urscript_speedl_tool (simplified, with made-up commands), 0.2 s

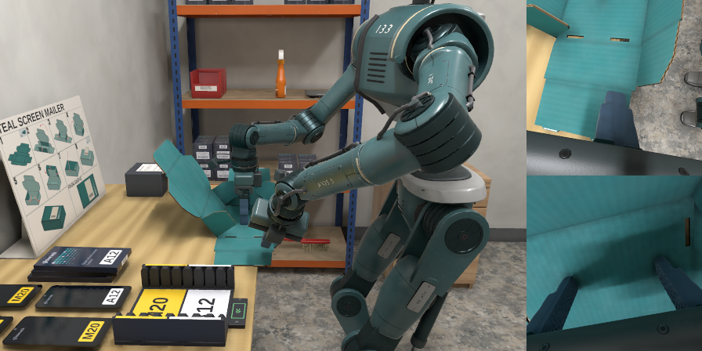R -49 457 1112, 0 100 0, 1 0 100, 89. L 7 434 892, -25 78 58, 95 31 -1, 0. Base. Camera 1252, 0 30 95, 100 0 0

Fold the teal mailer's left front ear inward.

right: speedl(in_tool([0.000, 0.000, 0.000, 0.00, 0.00, 0.00]), a=5)
right: rq_move(48)
left: speedl(in_tool([0.003, 0.098, -0.007, 0.49, 0.01, 0.39]), a=5)
left: rq_move(255)
set_base([0.000, 0.000, 0.00])
